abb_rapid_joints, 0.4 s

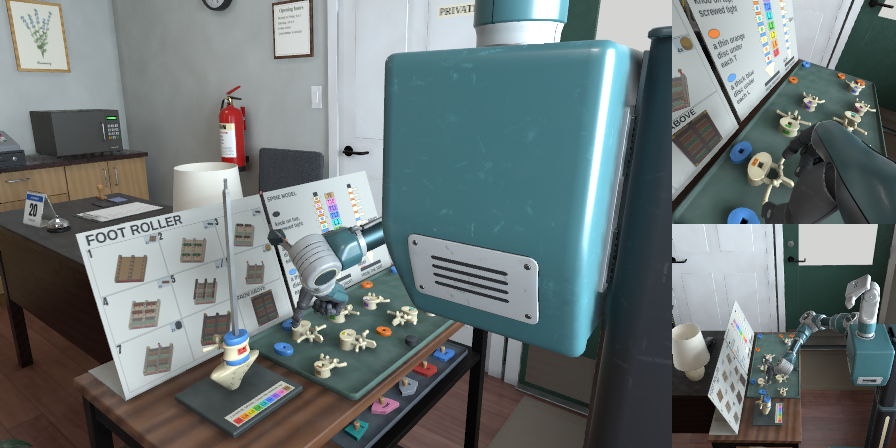R joints 56 47 -90 108 22 -98 162, 516 -221 76, 44 5 -90, 9 -100 -1, 37, tips 15 11 124, 15 82 125, 6 44 74, -10 41 66, -22 39 59. Torso joints 740. Base. Camera -109 437 522, 62 -74 -27, -77 -64 -1
MoveAbsJ [56.0,46.5,-90.1,108.4,21.9,-98.4,162.1], vmax, fine, tool0;
g_MoveTo 36.8;
Set_thumb [14.9,11.2,124.4];
Set_index [15.3,82.4,125.3];
Set_middle [6.5,43.5,73.7];
Set_ring [-9.9,40.5,66.4];
Set_little [-21.5,39.4,59.1];
Set_torso [740.1];
Set_base [0.0,0.0,0.0];

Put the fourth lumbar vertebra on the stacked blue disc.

MoveAbsJ [56.1,45.7,-88.2,106.2,24.4,-101.2,163.6], vmax, fine, tool0;
Set_thumb [15.7,10.6,124.3];
Set_index [15.4,82.6,125.3];
Set_middle [6.5,43.3,73.4];
Set_ring [-9.9,40.6,66.0];
Set_little [-21.3,39.4,58.8];
Set_base [-0.1,0.0,0.0];
